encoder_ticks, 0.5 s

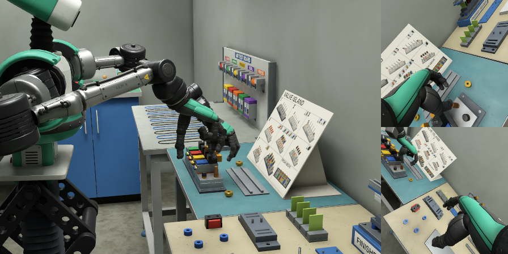R joints 111 96 -97 131 86 -64 16, 399 -304 254, 1 -1 -100, 94 35 1, 82, tips 15 -2 124, 24 95 126, 7 95 125, -10 40 66, -21 39 59. L joints 97 37 -108 101 58 -49 57, 536 57 114, 0 1 -100, -93 37 0, 32, tips 15 -23 124, 24 -71 125, 6 -71 125, -10 -40 66, -21 -39 60. Torso joints 322. Base. Camera 218 -1355 582, 15 96 -25, 99 -16 -2
3311,3146,949,3537,3022,1322,2228,82,15,-2,124,24,95,126,7,95,125,-10,40,66,-21,39,59,3149,2469,817,3193,2710,1485,2699,32,15,-23,124,24,-71,125,6,-71,125,-10,-40,66,-21,-39,60,322,0,0,2048

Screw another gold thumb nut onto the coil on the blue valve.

3311,3146,950,3538,3023,1321,2229,83,15,-3,124,24,95,126,7,95,125,-10,40,66,-21,39,59,3074,2310,815,3078,2608,1445,2870,32,15,-23,124,24,-71,125,7,-70,125,-10,-40,66,-21,-39,60,322,0,0,2048
